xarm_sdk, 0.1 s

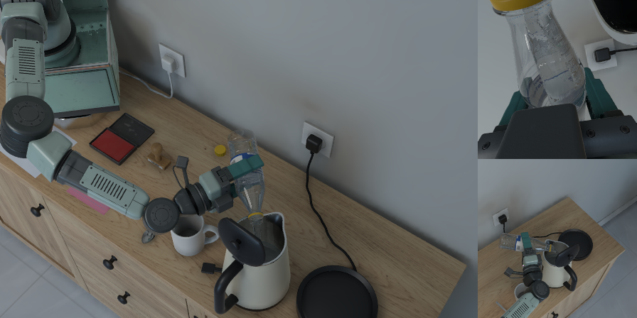R 473 424 241, -34 94 3, -8 0 -100, 64. Camera 1202 280 1309, -58 9 -81, 15 99 0
arm.set_servo_cartesian([472.9, 424.2, 240.6, -88.3, 4.2, 20.2])
arm.set_gripper_position(576)

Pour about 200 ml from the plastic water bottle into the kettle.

arm.set_servo_cartesian([473.6, 424.7, 241.7, -88.3, 5.0, 20.2])
arm.set_gripper_position(524)
